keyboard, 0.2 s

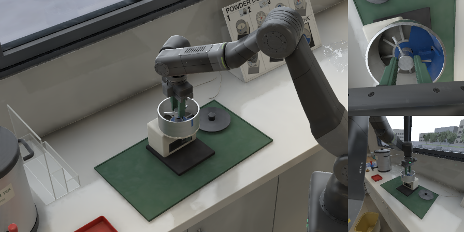R -31 1177 1427, 0 100 0, 54 0 -84, 29. Camera 1367, -2 64 76, 100 4 0

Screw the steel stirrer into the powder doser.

> e23 x29
